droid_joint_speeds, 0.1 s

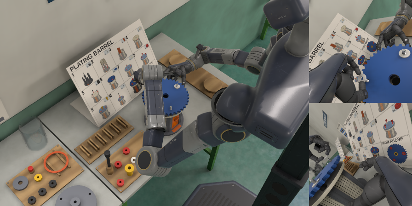R joints 32 34 -44 27 114 -83 -38, 487 -106 83, -39 91 -15, 92 39 0, 89, tips 15 -5 124, 24 99 125, 7 98 125, -10 40 66, -21 40 59. L joints 35 45 -73 97 39 -70 7, 502 44 182, 1 1 -100, -76 65 0, 9, tips 18 -30 107, 18 -62 108, 7 -45 64, -10 -42 58, -22 -41 53. Torso joints 717. Base. Camera -102 819 1331, 37 -50 -78, -79 -61 2

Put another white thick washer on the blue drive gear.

[0.00, 0.00, 0.00, 0.00, 0.00, 0.00, 0.00, 0.08, 0.000, 0.000, 0.000, 0.000, 0.000, 0.000, 0.000, 0.000, 0.000, 0.000, 0.000, 0.000, 0.000, 0.000, 0.000, 0.00, 0.00, 0.00, 0.00, 0.00, 0.00, 0.00, 1.00, 0.000, 0.000, 0.000, 0.000, 0.000, 0.000, 0.000, 0.000, 0.000, 0.000, 0.000, 0.000, 0.000, 0.000, 0.000, 0.000, 0.000, 0.000, 0.00]
